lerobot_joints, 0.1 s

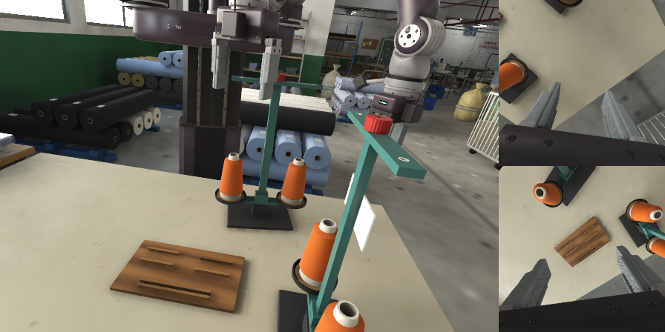R joints -32 33 27 80 1 40 74, 435 46 381, -1 0 -100, 68 73 0, 94. L joints 24 45 30 83 1 22 -1, 435 356 270, 0 -1 -100, -40 92 -1, 60. Torso joints 949. Base. Camera 939 -12 460, -90 16 -42, 12 99 10
{"right_j1.pos": -31.8, "right_j2.pos": 33.3, "right_j3.pos": 27.3, "right_j4.pos": 80.1, "right_j5.pos": 0.6, "right_j6.pos": 39.5, "right_j7.pos": 74.1, "right_grip.pos": 100, "left_j1.pos": 24.2, "left_j2.pos": 45.1, "left_j3.pos": 29.9, "left_j4.pos": 82.8, "left_j5.pos": 1.0, "left_j6.pos": 22.2, "left_j7.pos": -1.4, "left_grip.pos": 64, "t1.pos": 949.2, "forward.pos": 0.0, "left.pos": 0.0, "turn_left.pos": 0.0}

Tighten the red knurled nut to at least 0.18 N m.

{"right_j1.pos": -26.5, "right_j2.pos": 38.4, "right_j3.pos": 25.7, "right_j4.pos": 75.2, "right_j5.pos": 0.0, "right_j6.pos": 40.7, "right_j7.pos": 71.4, "right_grip.pos": 100, "left_j1.pos": 24.2, "left_j2.pos": 45.1, "left_j3.pos": 29.9, "left_j4.pos": 82.8, "left_j5.pos": 1.0, "left_j6.pos": 22.3, "left_j7.pos": -1.4, "left_grip.pos": 63, "t1.pos": 949.2, "forward.pos": 0.1, "left.pos": -0.1, "turn_left.pos": 0.0}
